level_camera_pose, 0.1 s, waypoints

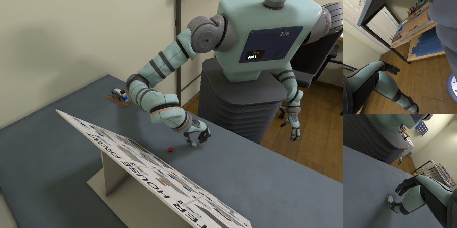R 63 451 351, 0 100 0, 97 0 24, 26, tips 13 20 104, 20 59 105, 5 59 105. L 601 716 594, 0 100 1, -12 -1 99, 81, tips 13 10 103, 18 -89 104, 3 -90 105. Base. Camera 1286, -3 68 73, 100 4 0
R516613338500600500597500524026t500500500i500500500m500500500 L650679398500600501488499599081t500500500i500500500m500500500 B500500500

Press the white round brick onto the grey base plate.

R516617339500600500600500509027t500499500i500500501m500501501 L650679398500600500488500599081
